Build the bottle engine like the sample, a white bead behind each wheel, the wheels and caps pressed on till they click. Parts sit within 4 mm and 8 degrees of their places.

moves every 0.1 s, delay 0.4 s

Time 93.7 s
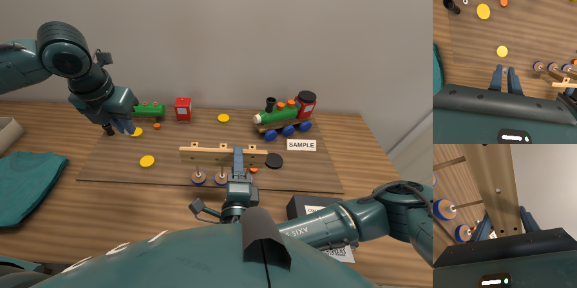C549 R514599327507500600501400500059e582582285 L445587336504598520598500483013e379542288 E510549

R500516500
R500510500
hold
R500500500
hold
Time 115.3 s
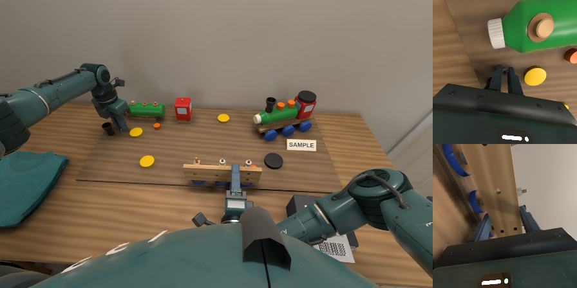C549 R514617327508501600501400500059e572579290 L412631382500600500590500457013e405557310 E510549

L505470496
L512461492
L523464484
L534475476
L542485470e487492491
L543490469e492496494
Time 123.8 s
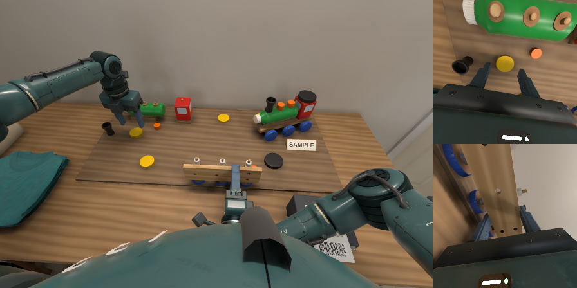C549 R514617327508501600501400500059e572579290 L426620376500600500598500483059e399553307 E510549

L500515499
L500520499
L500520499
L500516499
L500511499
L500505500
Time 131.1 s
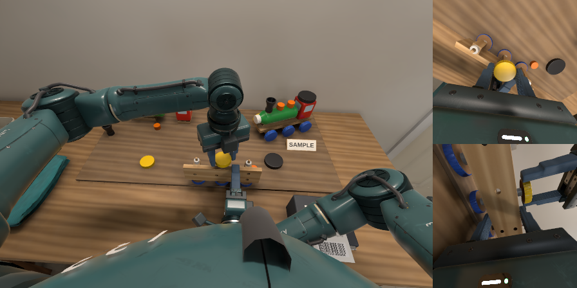C549 R514617327508501600501400501059e572579290 L504607329500600501594500534051e430559319 E510549

L500483505500502500500
L501484513502505500500
L501491526505508500500
L501502538507512500500e502493502
L501510545508515499500e502494502
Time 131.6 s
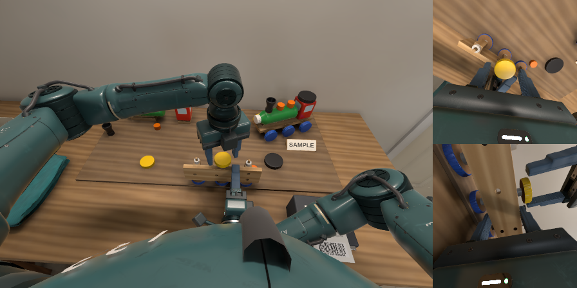C549 R514617327508501600501400501059e572579290 L504604329500600501594500534060e430558320 E510549

L502513548509516499500
L502513548510515500500
L503512548510515500500
L503513548509516499500
L502513548509516499500
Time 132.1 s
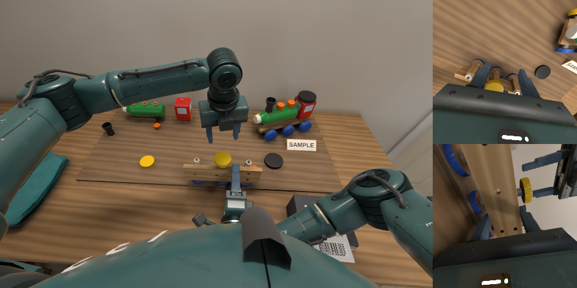C549 R514617327508500600500400500059e572579290 L504604347502599511599497514060e431553321 E510549

L502513548510516500500e511500501
L503513548510516500500
L504512547509515499500
L503512545509515499500
L502512535507512499500
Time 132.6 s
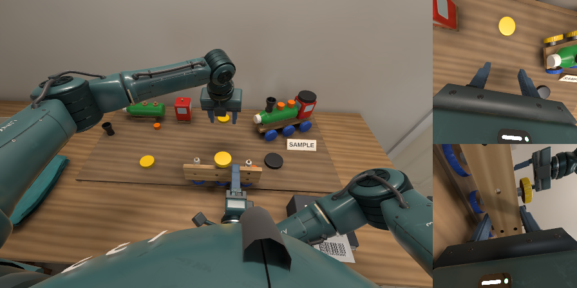C549 R514617327508501600501400501059e572579290 L505611373508596525599496484060e435554321 E510549

L502512521505507499500
L502509510503503500500
hold
hold
hold
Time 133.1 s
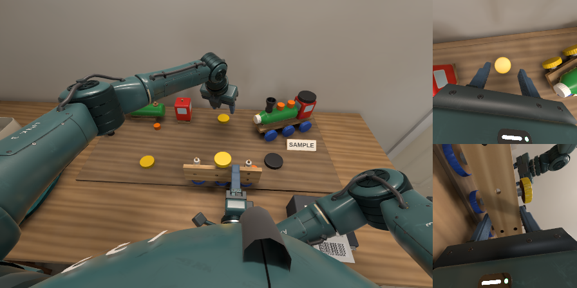C549 R514617327508501600500400501059e572579289 L506617395517592536591499459060e445556321 E510549

hold
hold
L500508500
L500515500
L500519500
L500519500
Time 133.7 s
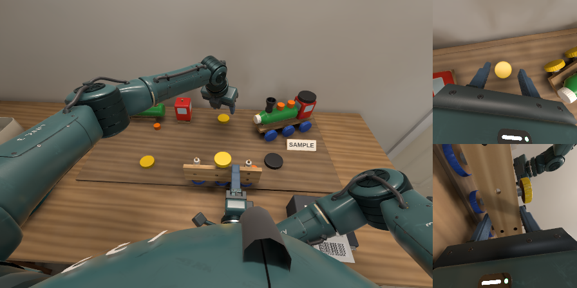C549 R514617327508501600501400501059e572579290 L507619396517591537591501458060e447557321 E510549

L500517499
L500512500
L500506500
hold
hold
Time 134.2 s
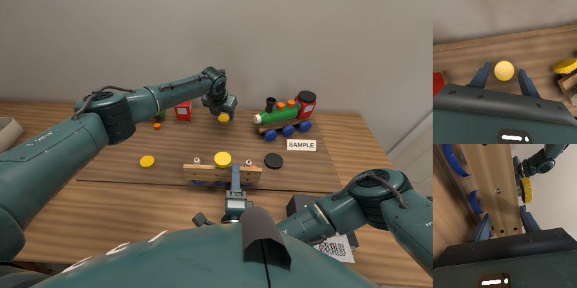C549 R514617327508501600501400501059e572579290 L506628396517591537591500458060e449561320 E510549

L500500500500500500460
L500500500500500500460
L500500500500500500460
L500500500500500500460
L500500500500500500490
L500500500500500500490
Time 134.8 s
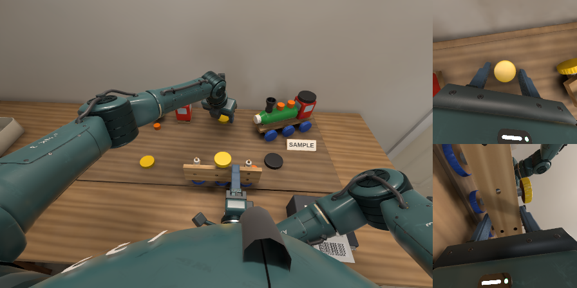C549 R514617327508501600501400500059e572579290 L506630396517591537591500458058e450562319 E510549

L501499499500500500490
L501491499
L501481497
L503476483e478488505
L507475468e471488504
L509479457e472491501
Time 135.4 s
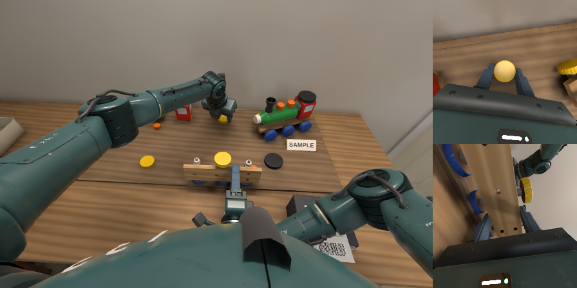C549 R514617327508501600501400500059e572579290 L507630396517591537591500458044e450562319 E510549

L511481452
L511483450
L511483451
L512483451
L512483450e496494501
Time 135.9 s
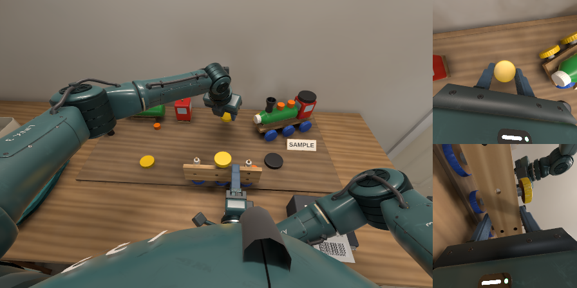C549 R514617327508501600501400500059e572579290 L509618384517591538591501458044e439557321 E510549

L512483450499500500500e500493502
L511482451e504495502
L511483451e508496502
L511484455
L509487464
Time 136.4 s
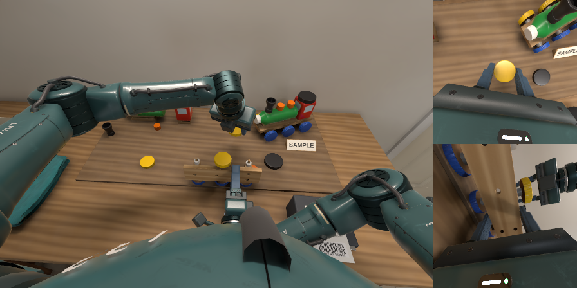C549 R514617327508500600500400500059e572580290 L516609357517591538591500458044e433555321 E510549

L506491475
L503496487
hold
hold
hold
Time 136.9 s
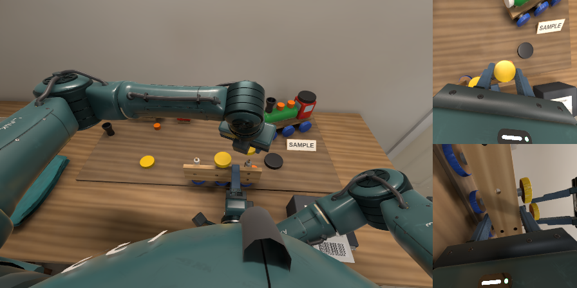C549 R514617327508501600501400500059e572579290 L521600333517591537591500458044e437553322 E510549

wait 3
L500503498
L500507496
L499508496
L499508497
L499507499
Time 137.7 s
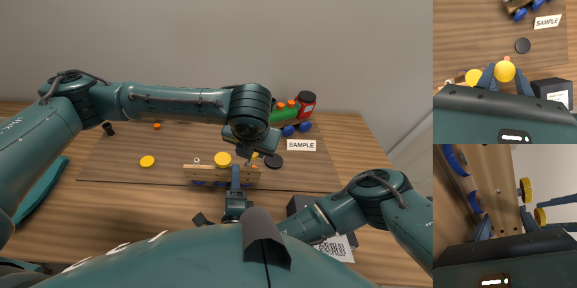C549 R514617327508501600501400500059e572579290 L522599330517591537591500458044e439553322 E510549

L500506500
L500506500
L500506500
L500506500
L500507500
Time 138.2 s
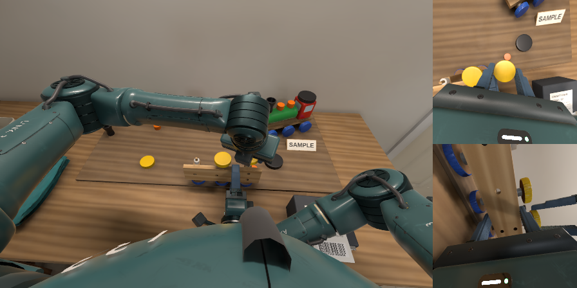C549 R514617327508501600501400501059e572579290 L522602329517591537591500458044e438555321 E510549

hold
hold
L500505500
L500508500
L500512500
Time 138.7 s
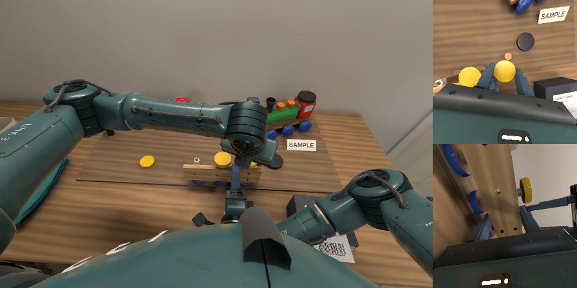C549 R514617327508500600501400500059e572579290 L522606329517591537591500458044e438557321 E510549

L500515500
L500515500
L500514500
L499509500
L499503500e499497501
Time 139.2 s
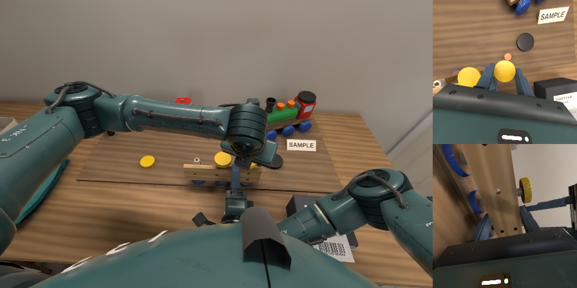C549 R514617327508500600501400500059e572580290 L522606329518591538591500458044e438558321 E510549

L500502500
hold
hold
L500500500500500500500
hold
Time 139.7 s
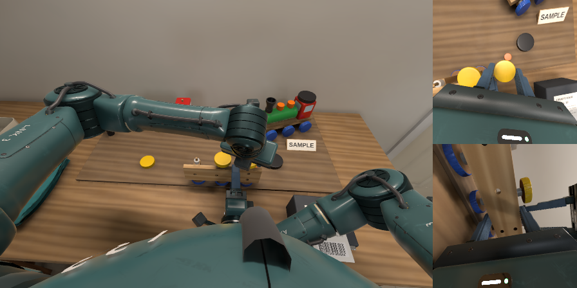C549 R514617327508500600500400500059e572579290 L522606329518591538591500458044e438557321 E510549

hold
hold
L500500500500500500515
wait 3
L500497500
L499490500499500500500
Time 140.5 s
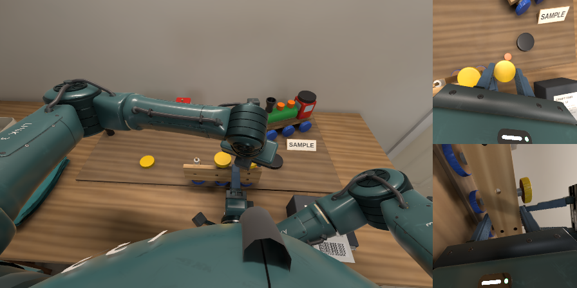C549 R514617327508501600501400501059e572579290 L522606329517591538591500458046e438557321 E510549

L493484501498500501500
L480482504497500501500
L466485507495500502500
L454493509494500503500
L449500510493500504500
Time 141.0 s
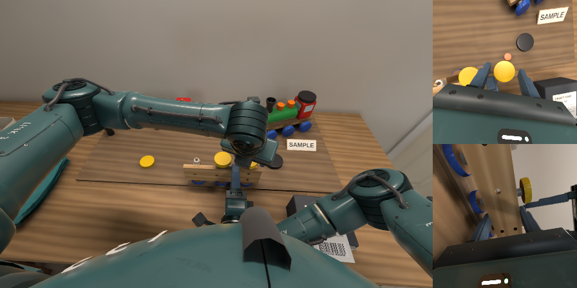C549 R514617327508501600501400501059e572579290 L522604329517591537591500458059e438556321 E510549

L447503511492500504500e452494485
L447503511492500504500e455492483
L448502511493500504500e459492481
L448502511493500504500e462493479
L447502511493500504500
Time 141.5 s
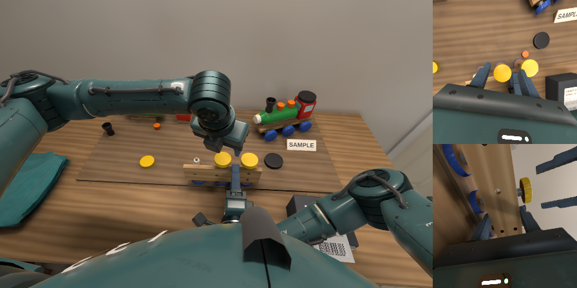C549 R514617327508501600501400501059e572579290 L503598332513595528591500458059e421552318 E510549

L448503511493500504500
L448502511492500504500
L449504511492500504500
L450511510492500504500
L459522508494500503500
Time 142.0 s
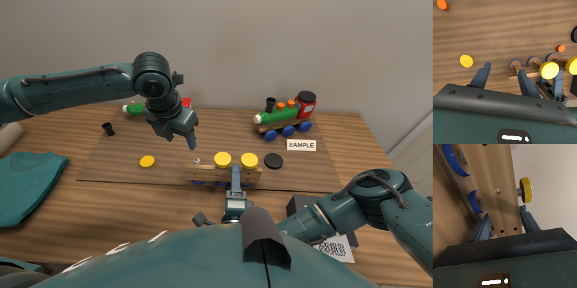C549 R514617327508501600501400501059e572579290 L474600338507599515590500457059e398548307 E510549

L474536506
L488541504
L496534501500500501500e503509501
L500523500e502503502
Le501502501
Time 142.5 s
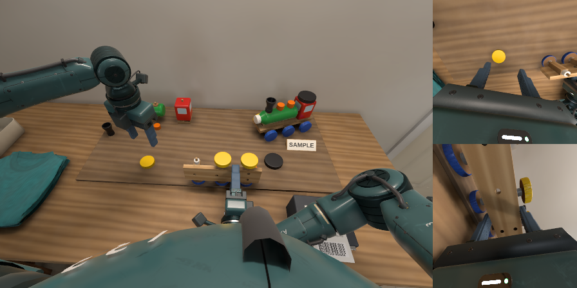C549 R514617327508501600501400501059e572579290 L448605343501600500590499457059e387547297 E510549

L500502500
L500500500
hold
hold
hold
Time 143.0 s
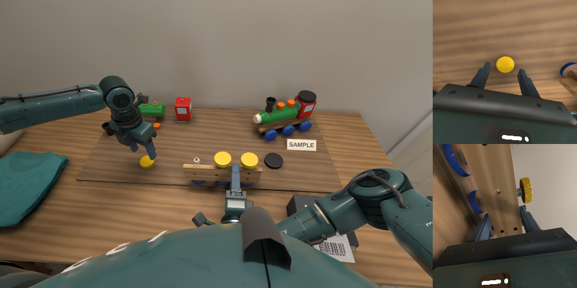C549 R514617327508501600500400500059e572579290 L444620344500600500590500457059e388551297 E510549

hold
hold
hold
L501500500
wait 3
L500507498
L500514497
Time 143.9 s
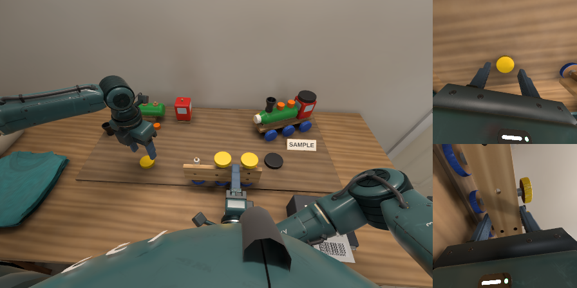C549 R514617327508501600501400500059e572579290 L444620344500600500590500457059e388551297 E510549

L500519498
L501520499
L501516499
L500511500
L500506500
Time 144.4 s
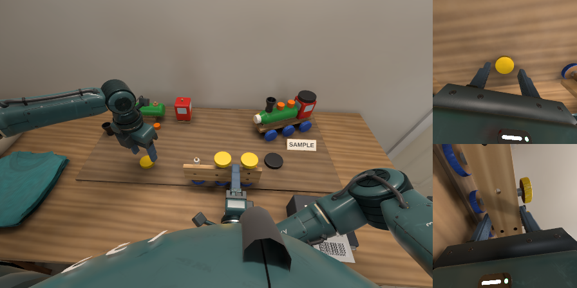C549 R514617327508501600501400500059e572579290 L445623343500600500590500457059e388552297 E510549

hold
L500500500
hold
L500500500500499500460
L500500500500499500460
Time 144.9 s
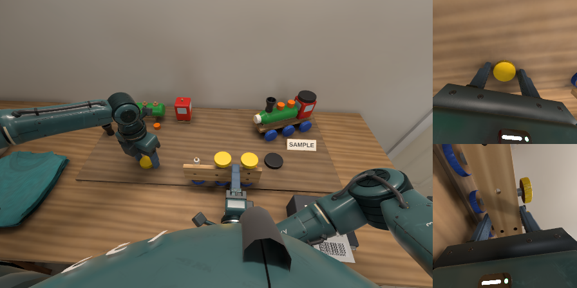C549 R514617327508501600501400501059e572579290 L445630343500600500590500457059e389555297 E510549

L500500500500500500460
L500500500500500500460
L500500500500500500490
L500500500500500500490
L500498500500500500490
L500491500
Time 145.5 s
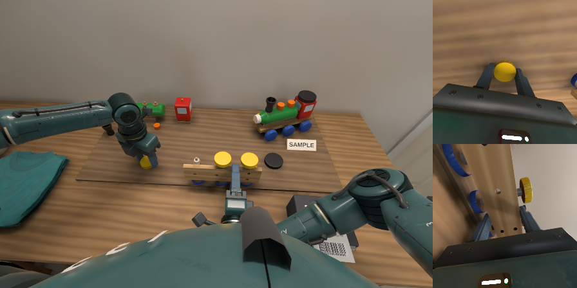C549 R514617327508501600501400500059e572579290 L445630343500600500591500458044e389555297 E510549

L500481500
L501469499
L504460499
L515459497e502486506
L527463494e509487513
L538473492
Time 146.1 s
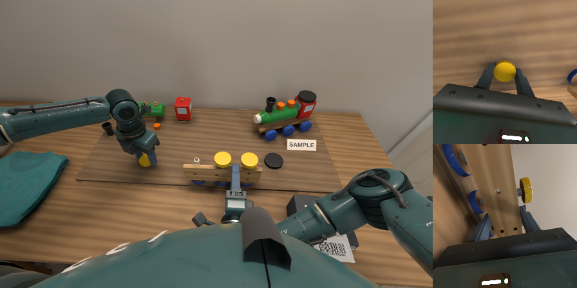C549 R514617327508501600501400500059e572579290 L445626343500600500591500458044e388554297 E510549

L546483491
L549488490
L548489490
L547488490500501499500
L544489491
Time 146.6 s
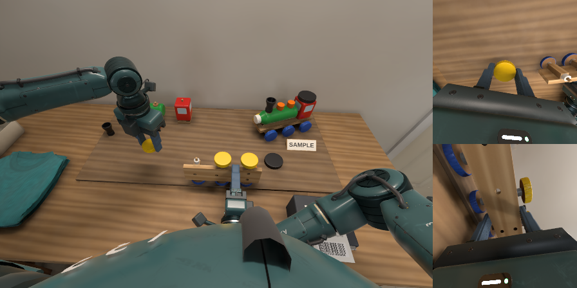C549 R514617327508500600501400500059e572579290 L455607341500600500591500458044e392548302 E510549

L535492493
L525495495
L513497498
hold
hold
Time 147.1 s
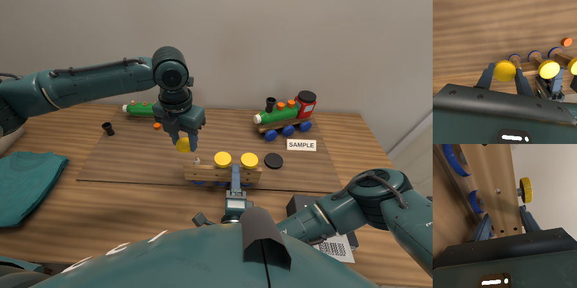C549 R514617327508501600501400500059e572579290 L481601336500600500590500457044e409549314 E510549

hold
hold
hold
hold
L498503493e497498499
L496505486
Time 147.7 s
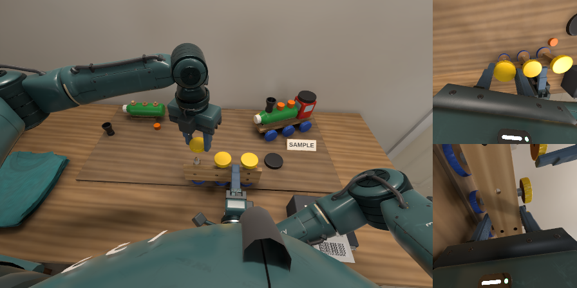C549 R514617327508501600501400500059e572579290 L488599335500600500590500457044e415549317 E510549

L496506487
L497507492
L499507496
L500507498
L500507500
L500507500
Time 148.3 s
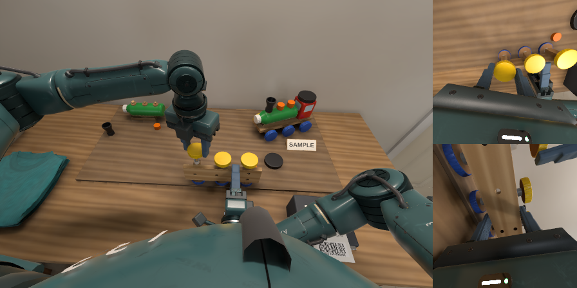C549 R514617327508500600500400500059e572579290 L487601331500600500590500457044e413549316 E510549

L500507500
L500506500
L500504500
hold
hold
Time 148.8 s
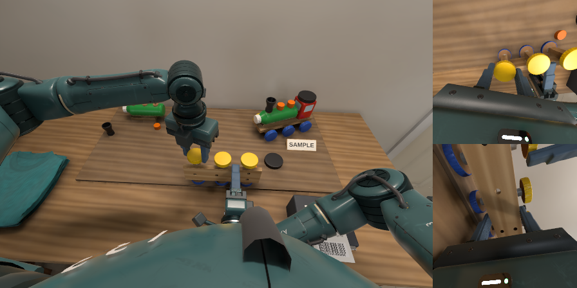C549 R514617327508501600501400501059e572579290 L486605330500600500590500457044e412551315 E510549

hold
L500504500
L500508500
L500511500
L500514500
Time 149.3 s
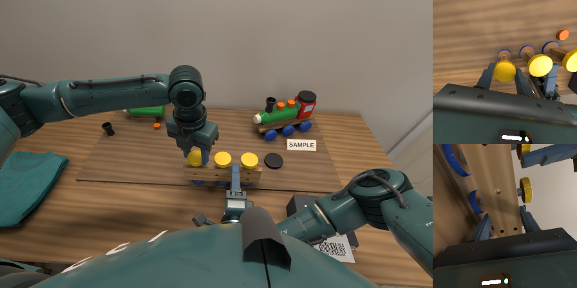C549 R514617327508501600501400500059e572579290 L486606330500600500590500457044e412552315 E510549

hold
hold
L499507499
L499502499
L499501500
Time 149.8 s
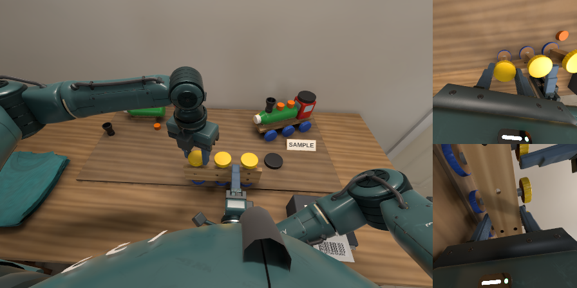C549 R514617327508500600500400500059e572580290 L487607330500600501590500457044e413553316 E510549

hold
hold
L500501499499499500510
L500501499499499500508
L500500500500500500500
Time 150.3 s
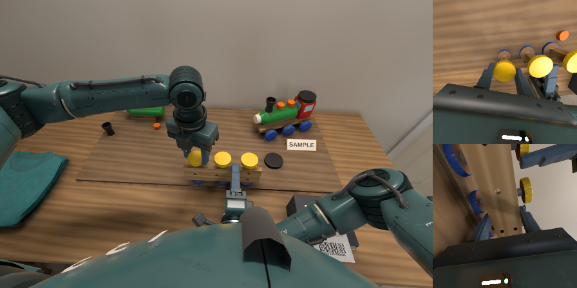C549 R514617327508500600500400500059e572579290 L486607330500600500590500457044e413553315 E510549

hold
L500496500
L500489500
L491484500500499500500
L476483501500497500500
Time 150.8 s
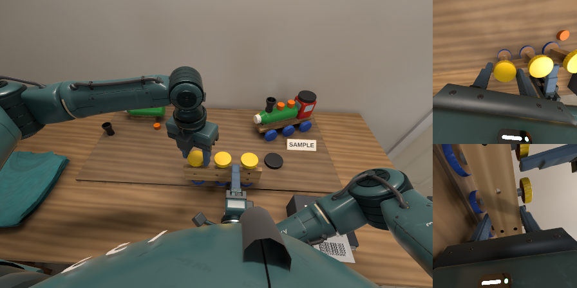C549 R514617327508501600501400501059e572579290 L486607329500600500591500458052e412553315 E510549

L463484502500495500500
L456486501500494500500
L453487501500493500500e461487474
L452487502500493501500
L452487502500493501500
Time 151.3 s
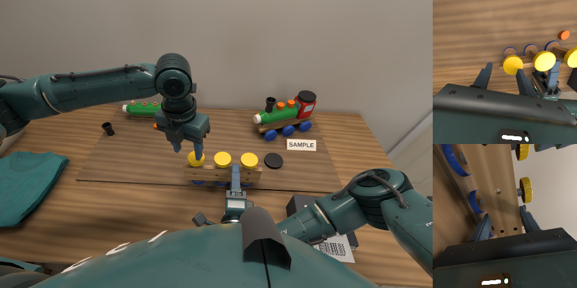C549 R514617327508501600501400500059e572579290 L479600330500600500592500460052e408550313 E510549

L452487502499493500500
L453487502499493500500
L455488502500494501500
L461489501500495501500
L471492501500496500500
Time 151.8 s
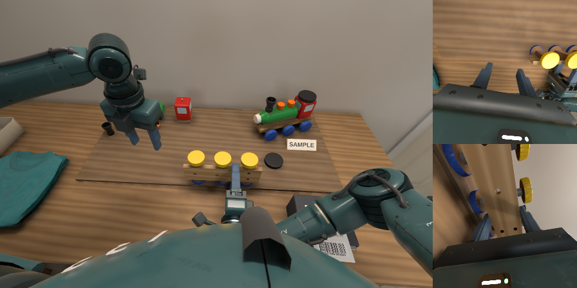C549 R514617327508501600501400501059e572579290 L454593331500600500596500473052e388544299 E510549

L483495501
L493498500500499500500
hold
hold
hold
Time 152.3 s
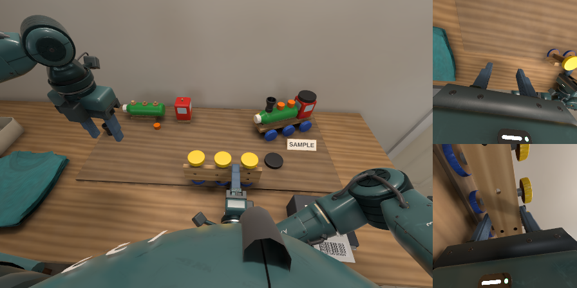C549 R514617327508501600501400500059e572579290 L434587331501600500598499482052e377540284 E510549

hold
R499492500e505500498
R499485502499500500500e510501496
R499487505495500500500e513501496
R498493509490500501500e514500496
R498498514486500501500e512497498
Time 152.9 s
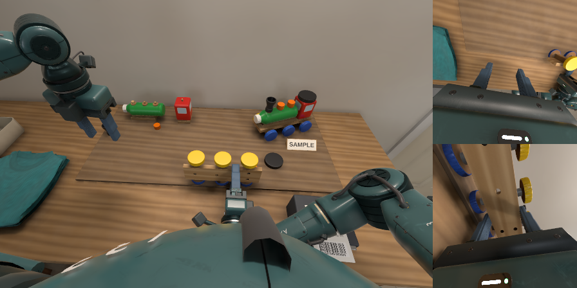C549 R514617327508501600500400501059e572579290 L433587331500600500598500483052e376540283 E510549

R497501515484500501500e509492502
R497502516483500501500
R496502516482500501500
R496503515482500501500
R497502515482500501500
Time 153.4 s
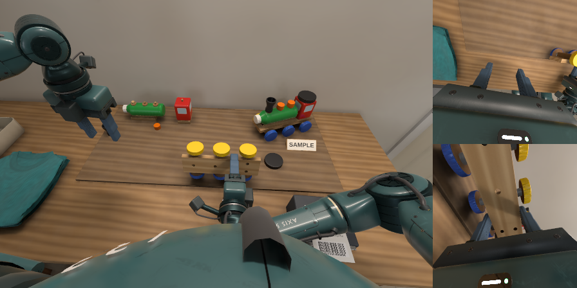C549 R513613332508518598501402518059e578579288 L433587331500600500598500483052e376540283 E510549

R497502515482500501500
R497502515482500502500
R496502515482500502500e498487508
R497501514482500501500
R497500514482500501500
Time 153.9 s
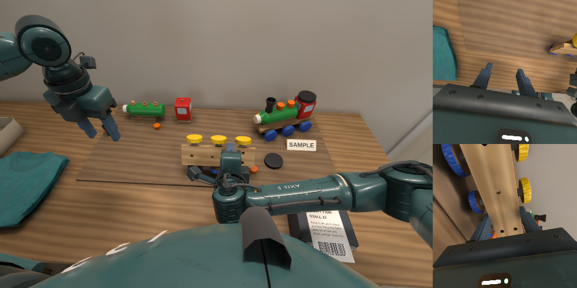C549 R511614340507550586503414550059e581574290 L433587331500600500598500483052e376540283 E510549

R496501514482500501500
R496501513483500501500
R497501513483500501500
R497500514482500501500
R496500513482500501500
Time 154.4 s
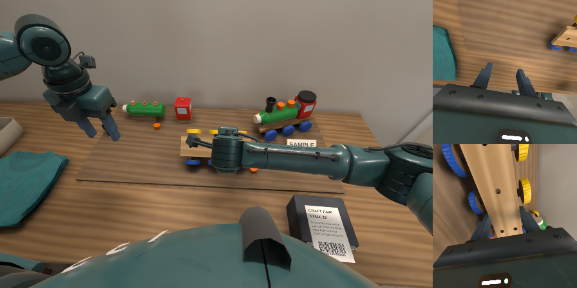C549 R509615348505577564505436577059e579568294 L433587331500600500598500483052e376540283 E510549

R496500513482500502500
R497499512483500501500
R498499511483500501500
R497500509483500501500
R497503510485500501500
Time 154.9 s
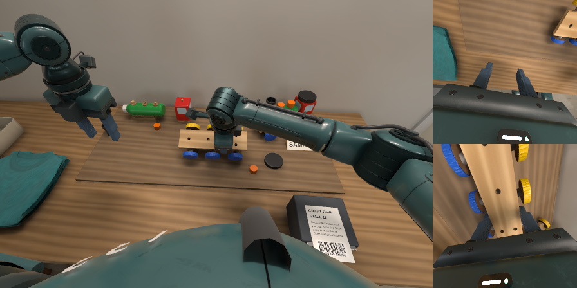C549 R506615355503594534506466594059e570564298 L433587331500600500598500483052e376540283 E510549

R498508510489500501500
R500513507494501500500
R501515503
R501510501 L500500500
hold
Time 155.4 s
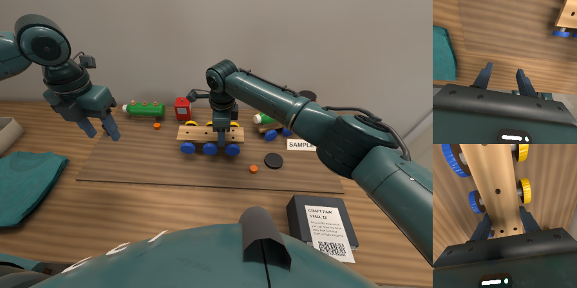C549 R504616360500600503505497600059e554558301 L433587331500600500598500483052e376540283 E510549

hold
R500500500
R500501500
R500503500
R500504500
R500504500
